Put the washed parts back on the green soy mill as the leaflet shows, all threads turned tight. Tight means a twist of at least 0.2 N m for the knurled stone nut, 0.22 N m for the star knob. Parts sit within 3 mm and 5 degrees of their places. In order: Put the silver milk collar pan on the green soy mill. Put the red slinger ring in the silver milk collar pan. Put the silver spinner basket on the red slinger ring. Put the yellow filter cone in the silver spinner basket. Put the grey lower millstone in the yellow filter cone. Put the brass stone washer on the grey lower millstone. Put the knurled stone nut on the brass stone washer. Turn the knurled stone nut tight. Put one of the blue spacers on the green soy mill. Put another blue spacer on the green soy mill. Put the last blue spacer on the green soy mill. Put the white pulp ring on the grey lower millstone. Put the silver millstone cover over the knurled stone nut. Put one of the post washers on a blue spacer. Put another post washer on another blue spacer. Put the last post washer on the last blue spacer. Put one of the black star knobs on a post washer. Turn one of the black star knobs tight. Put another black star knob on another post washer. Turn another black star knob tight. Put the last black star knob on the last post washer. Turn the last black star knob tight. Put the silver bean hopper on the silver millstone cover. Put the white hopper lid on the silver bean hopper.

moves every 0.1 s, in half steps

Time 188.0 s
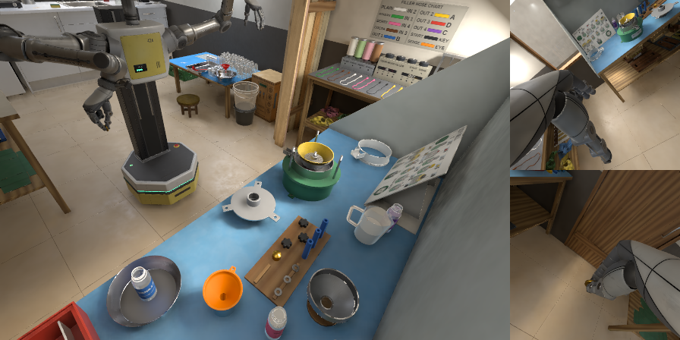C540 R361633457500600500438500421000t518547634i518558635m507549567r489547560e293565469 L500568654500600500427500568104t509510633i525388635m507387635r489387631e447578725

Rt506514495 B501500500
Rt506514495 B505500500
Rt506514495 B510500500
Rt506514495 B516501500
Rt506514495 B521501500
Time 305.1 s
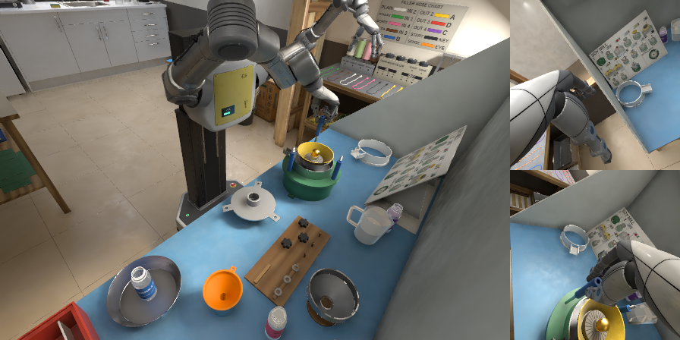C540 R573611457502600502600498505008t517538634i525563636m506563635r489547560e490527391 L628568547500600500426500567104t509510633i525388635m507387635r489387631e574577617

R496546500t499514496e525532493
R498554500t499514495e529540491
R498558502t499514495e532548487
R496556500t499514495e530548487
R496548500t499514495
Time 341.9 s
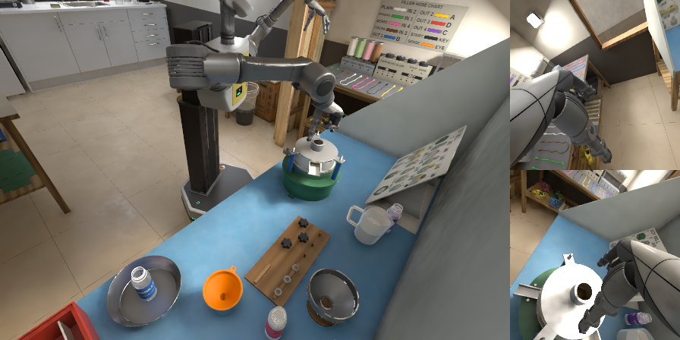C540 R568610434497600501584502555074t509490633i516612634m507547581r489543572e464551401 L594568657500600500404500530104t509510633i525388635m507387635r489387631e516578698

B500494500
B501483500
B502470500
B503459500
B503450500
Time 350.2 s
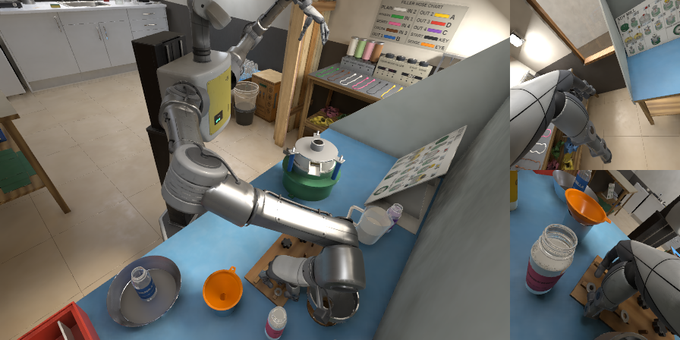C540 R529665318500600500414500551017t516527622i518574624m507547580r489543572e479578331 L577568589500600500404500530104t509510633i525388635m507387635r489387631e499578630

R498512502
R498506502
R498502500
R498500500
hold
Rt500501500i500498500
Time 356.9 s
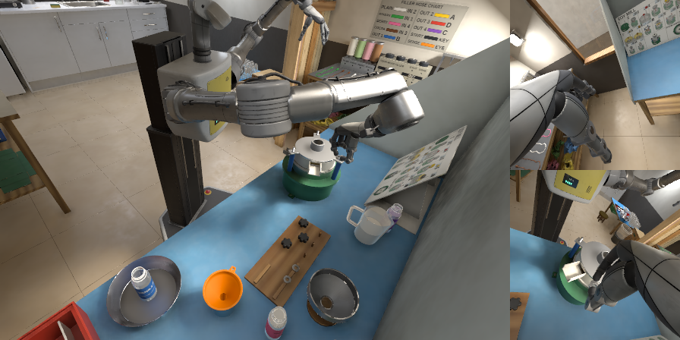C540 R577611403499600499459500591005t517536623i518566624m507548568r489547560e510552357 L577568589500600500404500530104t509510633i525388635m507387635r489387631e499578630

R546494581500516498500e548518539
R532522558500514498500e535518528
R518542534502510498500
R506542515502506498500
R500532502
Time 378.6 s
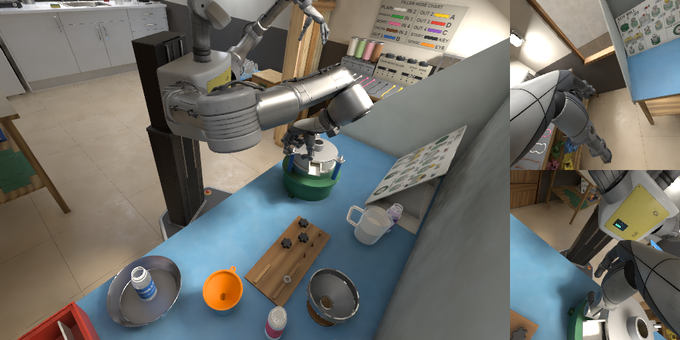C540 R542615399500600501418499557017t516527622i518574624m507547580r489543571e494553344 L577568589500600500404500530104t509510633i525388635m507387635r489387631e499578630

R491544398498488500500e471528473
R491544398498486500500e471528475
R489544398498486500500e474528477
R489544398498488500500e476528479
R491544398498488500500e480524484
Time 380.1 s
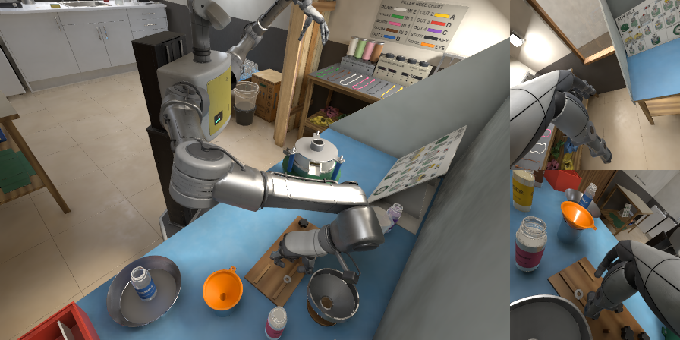C540 R536653327499600502404499528017t516527622i518574624m507547580r489543571e481576332 L577568589500600500404500530104t509510633i525388635m507387635r489387631e499578630

R497528494498496498500
R498514498
hold
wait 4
R498498502
hold
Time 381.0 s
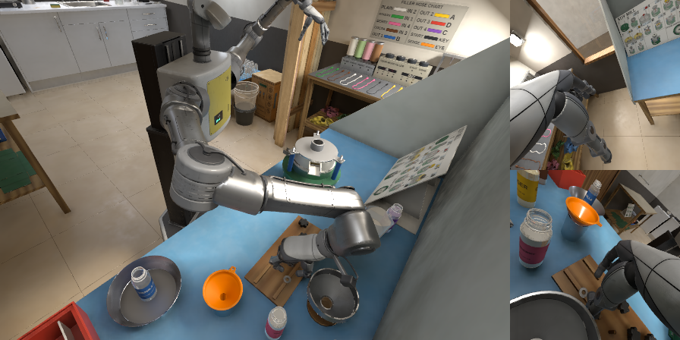C540 R536656327500600501404500527017t516527622i518574624m507547580r489543571e481578332 L577568589500600500404500530104t509510633i525388635m507387635r489387631e499578630

hold
hold
R498510500
R498520500
R498528500498500500500
R498532500e514510503
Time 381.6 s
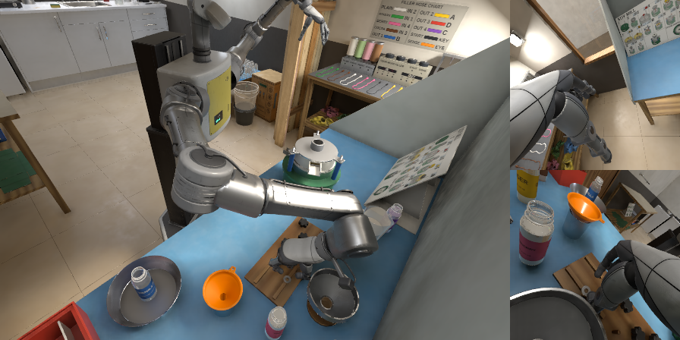C540 R536660327500600500404500527017t516527622i518574624m507547580r489543571e482580332 L577568589500600500404500530104t509510633i525388635m507387635r489387631e499578630

R498532502
R500528502
R498520500
R498512500
R498506500
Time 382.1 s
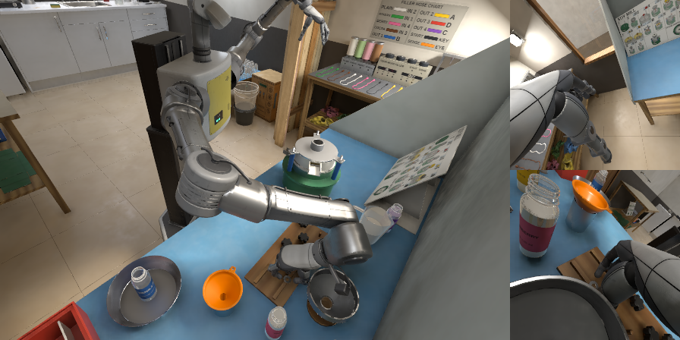C540 R536666327500600500404500527017t516527622i518574624m507547580r489543571e483582333 L577568589500600500404500530104t509510633i525388635m507387635r489387631e499578630

R498504500
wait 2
Rt500502500i500498500
Rt500501500i500499500
Rt500504499i500496499m500500499r500500499
Rt500502500i500498500m499500500r500500501
Rt500501500i500499500
Rt500504499i500497499m500500499r500500499
Rt500501500i500499500m500500501r500500499
Rt501504500i501496500r500501500
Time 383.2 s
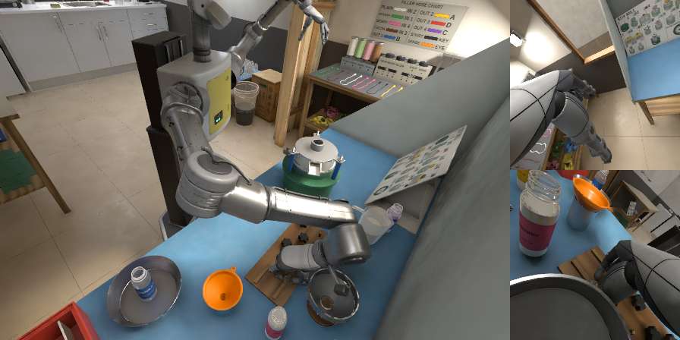C540 R536667327500600500404500527010t517532622i518570623m507547579r489543571e483583333 L577568589500600500404500530104t509510633i525388635m507387635r489387631e499578630

Rt500504501i500496501r500500501
Rt501504500i501495500
Rt501505500i500495500
Rt500501499i500498499
Rt500504499i500496498m500501498r500500498
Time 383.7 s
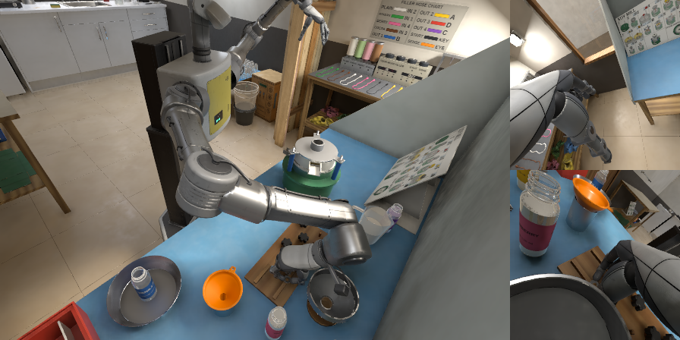C540 R536667327500600500404500527005t517535623i518566624m506546580r489543572e483583333 L577568589500600500404500530104t509510633i525388635m507387635r489387631e499578630

Rt501505498i501495497m500500496r500500497
Ri501495498r500500497
Rt501506498m500500497r500500497
Ri501495498m500500497r500500497
Rm500500497r500500497
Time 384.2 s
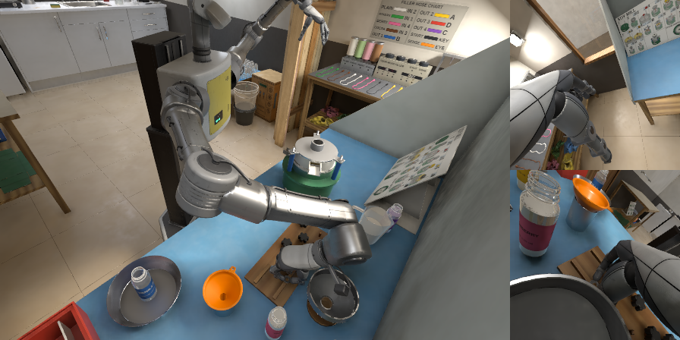C540 R536667327500600500404500527005t517536622i519566623m507547575r489543567e483583333 L577568589500600500404500530104t509510633i525388635m507387635r489387631e499578630

Rm500500497r500500497
Rm500500497r500501497
hold
Rm500500497r500501497
R498498500
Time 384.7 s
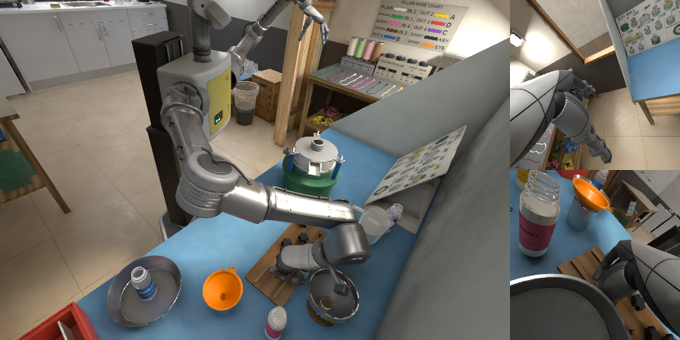C540 R536667327500600500404500527005t517536622i519566623m507547571r489545563e483583333 L577568589500600500404500530104t509510633i525388635m507387635r489387631e499578630

R498496500
R498494500m500501498r500502499
R498492500
R498488500
R498484500
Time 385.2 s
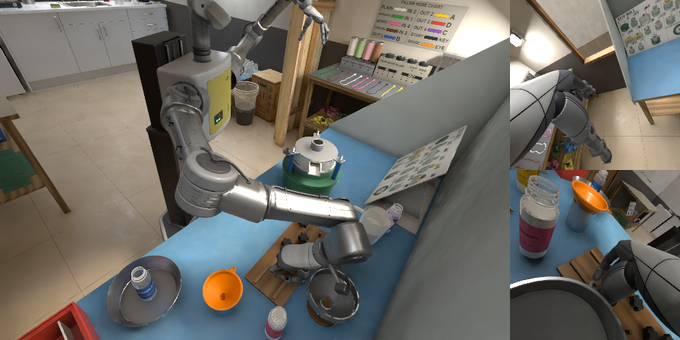C540 R536665327500600500404500527005t517536622i519566623m507548568r489547560e483582333 L577568589500600500404500530104t509510633i525388635m507387635r489387631e499578630

R498480500
R498476500
R498470500
R498468500
R498472502
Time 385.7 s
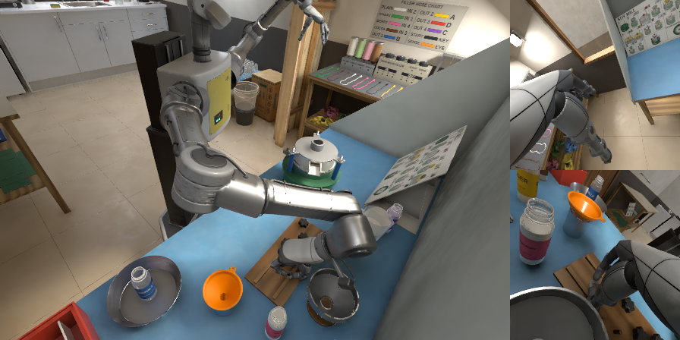C540 R536659327500600500404501527005t517536622i519566623m507548568r489547560e481579332 L577568589500600500404500530104t509510633i525388635m507387635r489387631e499578630

R498478500
R498488500
hold
R498498500
hold
R498494500
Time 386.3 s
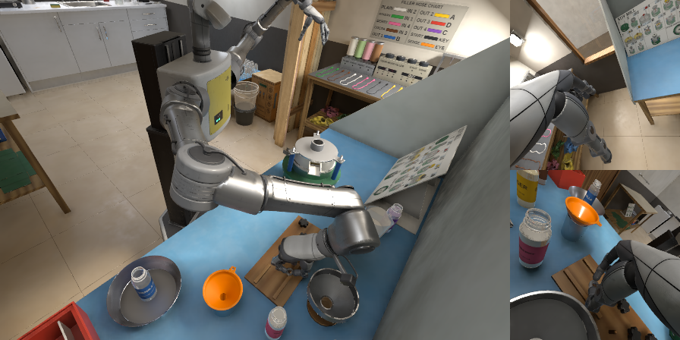C540 R536656327500600500404500527005t517536622i519566623m507548568r489547560e481578332 L577568589500600500404500530104t509510633i525388635m507387635r489387631e499578630

R498472500
R500444502
R500420514e500464504
R505410529e501456508
R511414547e511452513
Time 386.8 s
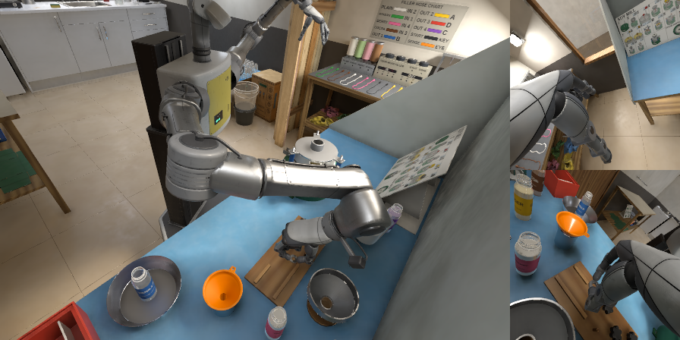C540 R537640330501600499404501527005t517536622i519566623m507548568r489547560e479570333 L577568589500600500404500530104t509510633i525388635m507387635r489387631e499578630

R517426566502498502500e520454518
R522442581e528462521
R522456591e534464524
R524466595e541462529
R526472597500498500500e543468531
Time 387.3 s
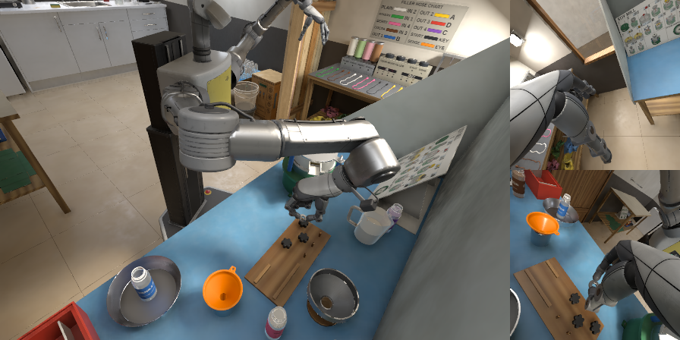C540 R543625352500600499403500526005t517536622i519566623m507548568r489547560e486558338 L577568589500600500404500530104t509510633i525388635m507387635r489387631e499578630

R525476601e547480531
R526478599e547486531
R526478599e550484536
R526478599
R526476599504498500500
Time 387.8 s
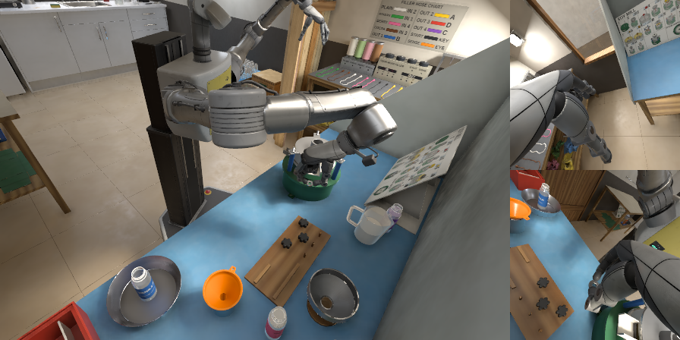C540 R551619379500600499403500525005t517536622i519566623m507548568r489547560e498553347 L577568589500600500404500530104t509510633i525388635m507387635r489387631e499578630

R526476599e553488546
R526478597e553484550
R524478597e553486554
R524476597e552488558
R526476597500498498500e552490562
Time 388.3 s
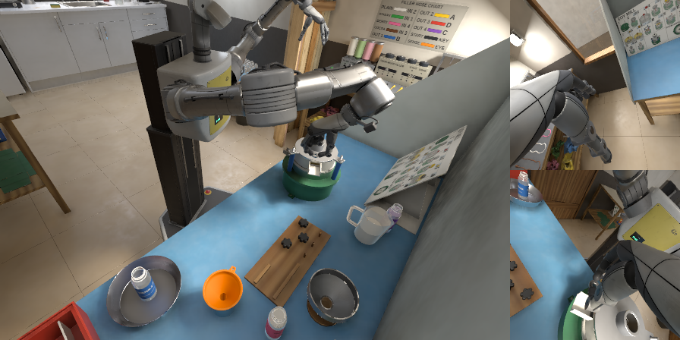C540 R559612406499600500403499524005t517536622i519566623m507548568r489547560e512548361 L577568589500600500404500530104t509510633i525388635m507387635r489387631e499578630

R526476597e551490566
R524476597e547492567
R524476597e547502567
R524478595502498500500e547506571
R524482597t502507498i500496499m500501500e544504579
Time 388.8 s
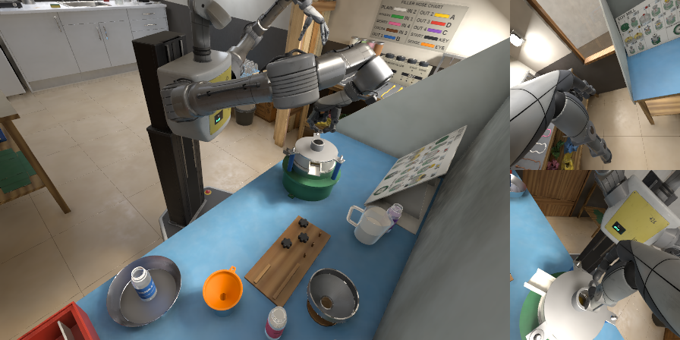C540 R567606433499600499403499522005t517536622i519566623m507548568r489547560e526547380 L577568589500600500404500530104t509510633i525388635m507387635r489387631e499578630

R524490597e539504583
R522508591e538514578
R520528581502498498500e535524570
R512548554t501505498i501494497e527532547
R505560527e520536522
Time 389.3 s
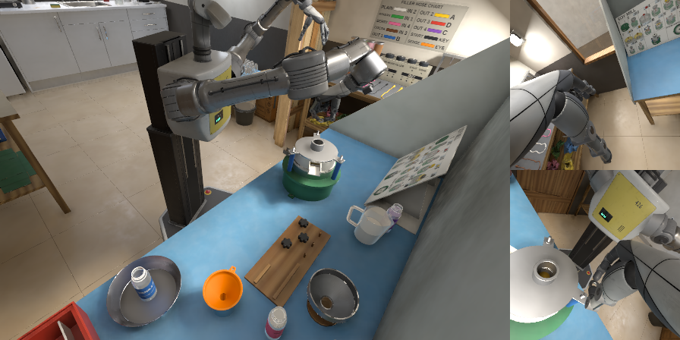C540 R573611456499600499402499521005t517537622i518567624m507549568r489547560e535551398 L577568589500600500404500530104t509510633i525388635m507387635r489387631e499578630

R501552508e513530507
R498532498
R496516498
hold
hold
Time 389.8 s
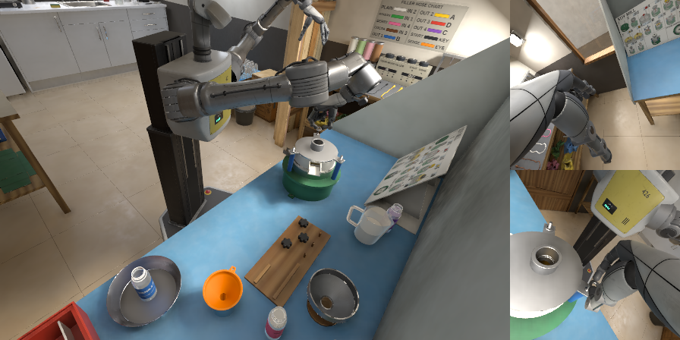C540 R573619457499600500402499521005t517537622i518567624m507549568r489547560e537555399 L577568589500600500404500530104t509510633i525388635m507387635r489387631e499577630

hold
hold
hold
R496498496
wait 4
R496500500
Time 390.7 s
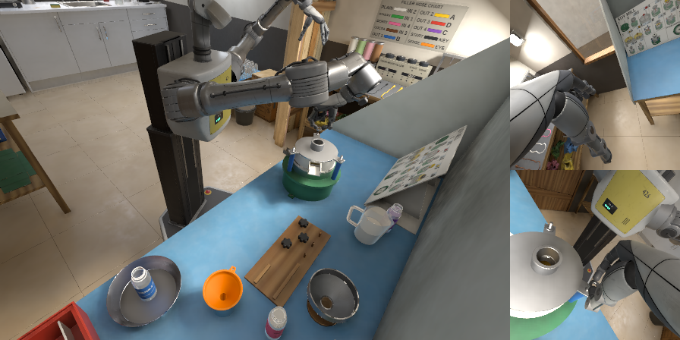C540 R573619457500600500402500521005t517537622i518567624m507549568r489547560e537555398 L577568589500600500404500530104t509510633i525388635m507387635r489387631e499577630

R496504500
R498506500
R498504498
R496504498
R496504500
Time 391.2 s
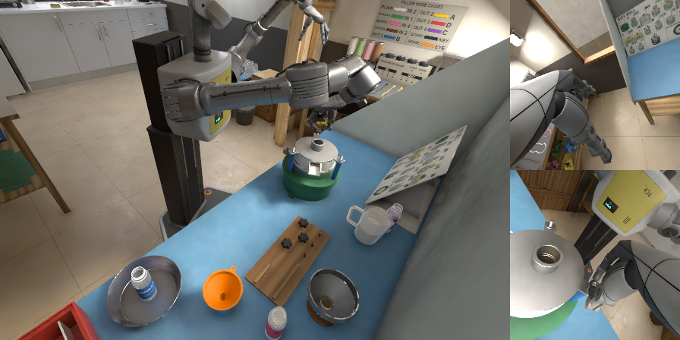C540 R573621457500600500402500521005t517537622i518567624m507549568r489547560e537556398 L577568589500600500404500530104t509510633i525388635m507387635r489387631e499577630

R496502500
R498502498
R498502498
R496502500
R496500500
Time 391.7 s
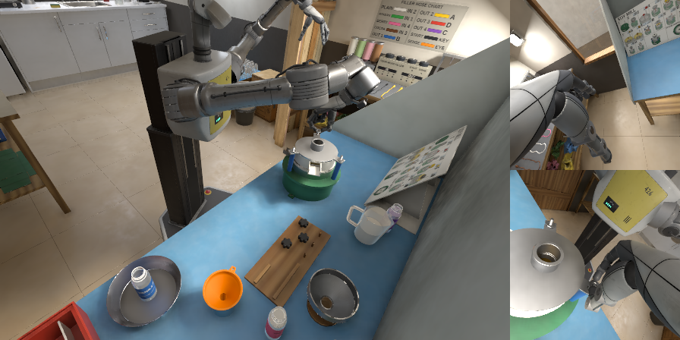C540 R573622457500600500402500521005t517536622i518566624m507549568r489547560e537557398 L577568589500600500404500530104t509510633i525388635m507387635r489387631e499577630

hold
hold
R496504498
R496512498
R498516498
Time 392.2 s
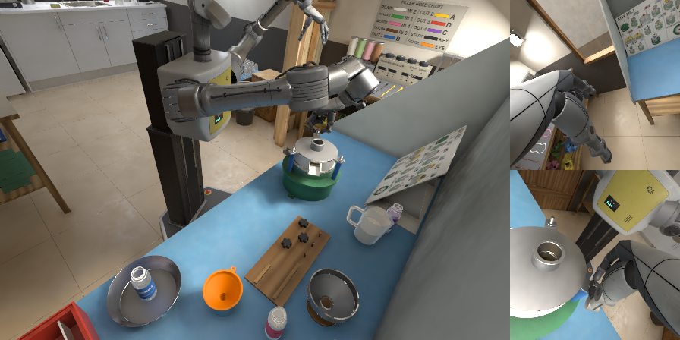C540 R573624457500600500402499521005t517536622i518566624m507549568r489547560e537558398 L577568589500600500404500530104t509510633i525388635m507387635r489387631e499577630

R498514500
R498508500
R496504500t501504499i501495498e501498508
R496502498t500501500i500498500
Rt500499500i500501500
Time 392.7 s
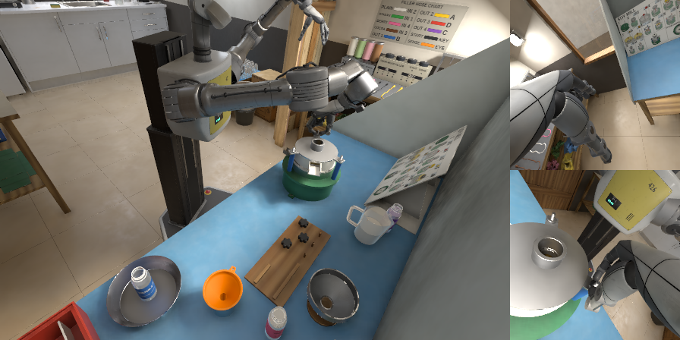C540 R573626457500600500402500521005t517536622i518566624m507549568r489547560e538558398 L577568589500600500404500530104t509510633i525388635m507387635r489387631e499578630

hold
Ri500502500
Rt500499500i500502500
Rt499496500i499504500m500499502r500499502
Rt499495500i499504500m500499506r500498505
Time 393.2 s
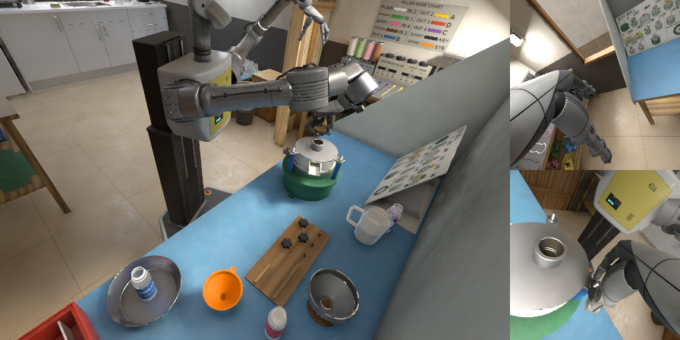C540 R573626457500600500402500521010t517533622i518570624m507548569r489546562e538558398 L577568589500600500404500530104t509510633i525388635m507387635r489387631e499578630

Rm500500506r500499506
Rm500500507r500499506
R498496500t500499500m500500506r500499505
R498486500t500499500m500499505r500499504
R496474500
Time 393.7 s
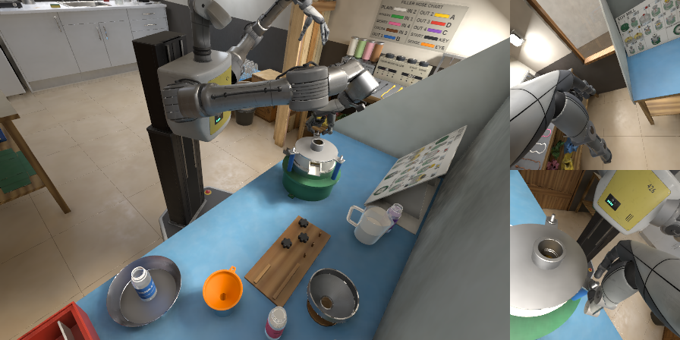C540 R573624457500600500402500521014t516530622i518572624m507547579r489544570e538558398 L578568589500600500404500530104t509510633i525388635m507387635r489387631e499578630

R496460498m500500502
R496450498
R498452498e495478512
R498462500
R498478500
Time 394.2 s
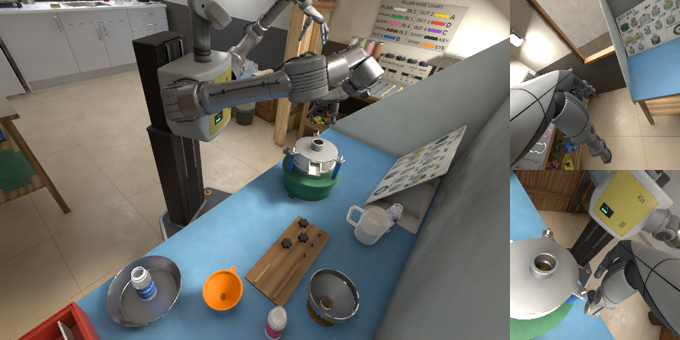C540 R573613457500600500402500521014t516530622i517572624m507547580r489544571e536552399 L577568589500600500404500530104t509510633i525388635m507387635r489387631e499578630

hold
R496498498
R496498498
hold
Rt499497503i500504504m500500504
Rt497487510i500516510m499505524
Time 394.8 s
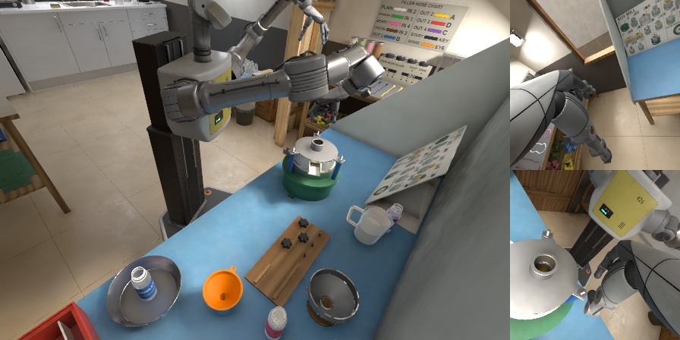C540 R573613457500600500402500521015t516529623i517574625m507547581r489544571e536552399 L577568589500600500404500530104t509510633i525388635m507387635r489387631e499578630

Rt494472512i502529511m498530547
Rt494468507i507531506m500556547
Rt496474501i506522501m501553528
Ri506509499m502536508
Ri503503499m501516500
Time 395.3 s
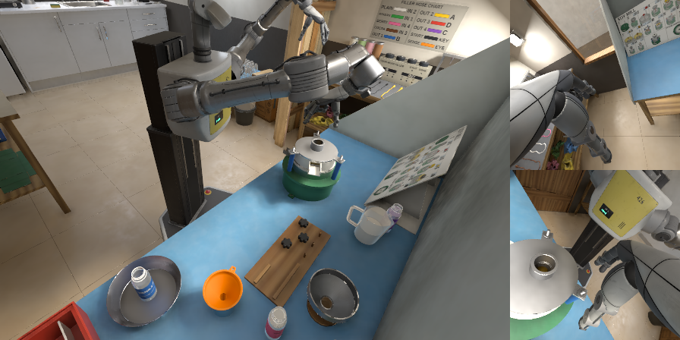C540 R573613457500600500402500521100t509492634i524612635m506605636r489544571e536552399 L577568589500600500404500530104t509510633i525388635m507387635r489387631e499578630

hold
R497498494t500503501i501500500m500498500
R493498473500504500500t501507501i500498500m500493500
R485496448500506500500t502510500i500495499m500490500
R480494423500510500500t502510500i500493499m500489500e475490437
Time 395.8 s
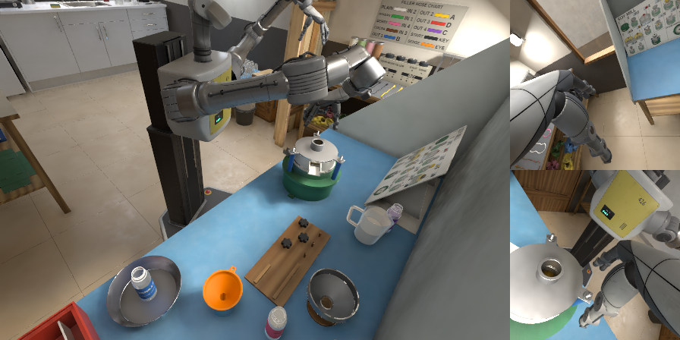C540 R572613451500600500403500523091t510498634i525606637m507605635r489544571e534552393 L578568589500600500404500530104t509510633i525388635m507387635r489387631e499578630

R476492405500512500500t501508499i500495498m500489500e464484426
R475490397500514500500t501509500i500494499m500489500e458490419
R475492395500514500500t502510500i500492500m500489500e456498421
R475492395500514500500t502511500i500490500m500489500e452498424
R475492395500514500500t502511500i500490500m500494500e451498430
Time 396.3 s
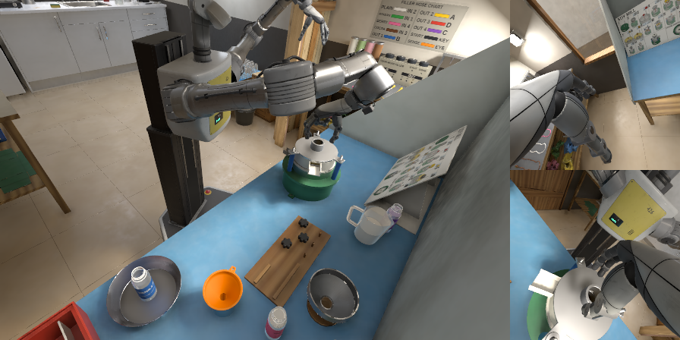C540 R566611424501600501407500536061t512513634i525593635m507587635r489544571e521549371 L577568589500600500404500530104t509510633i525388635m507387635r489387631e499578630

R475492393498514502500t501508500i500490500m500495500e449500436
R475492393498514502500t500502500i500495500m500496500e450504442
R475494395500512500500t500502500i500495500e447504446
R475498395500512500500t500499500i500499500m500499500e449506450
R475512397498514502500t500505499i500497500m500498499r500500499e453514453
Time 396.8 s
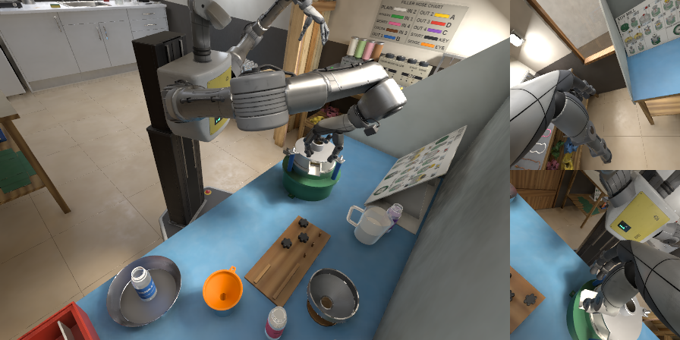C540 R559609395500600501412500547046t514520634i525583635m506581635r489544571e505549354 L577568589500600500404500530104t509510633i525388635m507387635r489387631e499578630

R476528403498514500500t500501500m501500500r500499501e458520457
R480556419498514500500t500502500i500499500m500499500e468530464
R484578440498514500500t500505500i500497500m500497500r500500498e483538472
R491594467500514500500t500500501i501500500m499500500r500501500e496544479
R496602485500514500500t500498500i500499500m500501500r500500501e505546487
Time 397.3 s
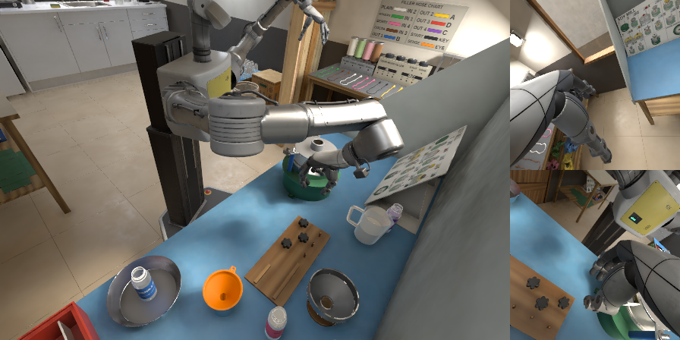C540 R555627376500600500419500559039t514524634i526580635m507578635r489544570e497558344 L577568589500600500404500530104t509510633i525388635m507387635r489387631e499578630

R496604496498512500500e511548491
R496596500498512498500e511544493
R498580500500510498500e510536497
R498560500500508498500
R498538500
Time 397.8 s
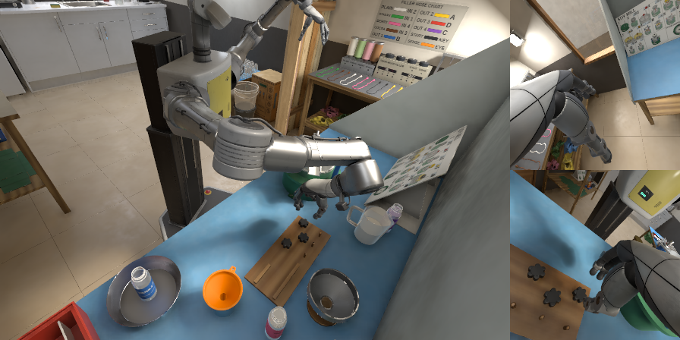C540 R555651376500600499426500567043t514521634i525580635m507580635r489543572e499568343 L577568589500600500404500530104t509510633i525388635m507387635r489387631e499578630

R496520498500502498500
R498508498
R498502500
hold
hold
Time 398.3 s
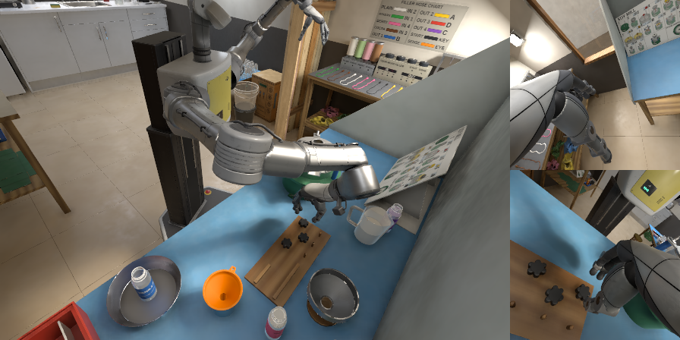C540 R555654376500600499426501568043t514521634i525580635m507580635r489543572e499570342 L577568589500600500404500530104t509510633i525388635m507387635r489387631e499578630

R498508500
R498518502502500500500
R498528502
R498532502
R498530500500498500500e515512508
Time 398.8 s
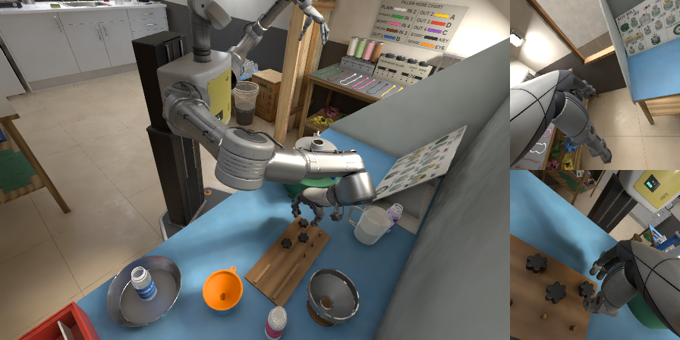C540 R555660377500600500426500568043t514521634i525580635m507580635r489543572e500574342 L577568589500600500404500530104t509510633i525388635m507387635r489387631e499578630

R498526500e515512508
R498518500500500500500
R496512498
R498506498
R498504500
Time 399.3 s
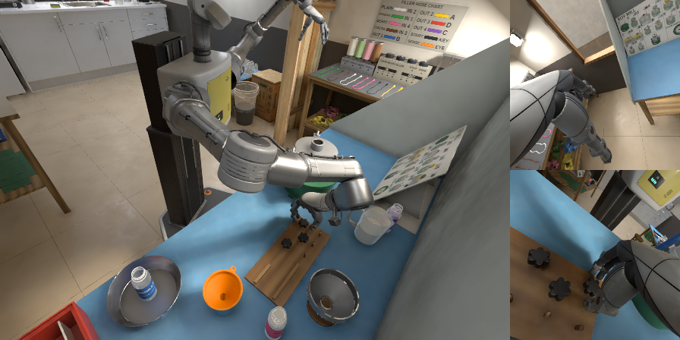C540 R555665376500600500426500567043t514521634i525580635m507580635r489543572e502576343 L577568589500600500404500530104t509510633i525388635m507387635r489387631e499578630

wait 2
Rt500501500i500499500m500499500
Rt501504500i500496500m500496500
Ri500496500
Rt501504500i500496500m500496500
Rt501503500i500496500m500496500
